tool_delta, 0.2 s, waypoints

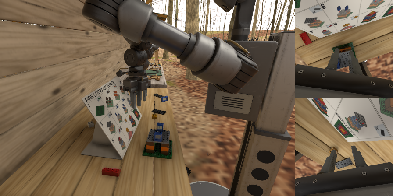R -33 339 935, 0 100 0, -78 0 63, 41. L -46 274 671, 0 100 0, 64 0 77, 25. Base. Camera 1237, 0 34 94, 100 -1 0

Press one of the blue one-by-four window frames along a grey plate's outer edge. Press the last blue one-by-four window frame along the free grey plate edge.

R500499500 L499500500500500500500 B524499429
